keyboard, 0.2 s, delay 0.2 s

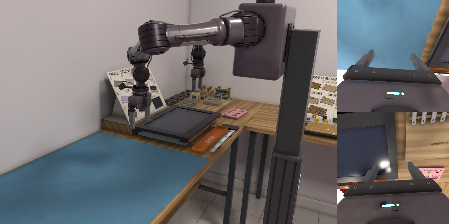R 190 428 1901, 0 100 0, 47 0 88, 86. L -105 443 1278, 0 100 1, 47 -1 88, 104. Base. Camera 604, 1 29 96, 100 -3 0

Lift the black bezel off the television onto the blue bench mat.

R> d1 f3 x31 L> d16 w42 x49
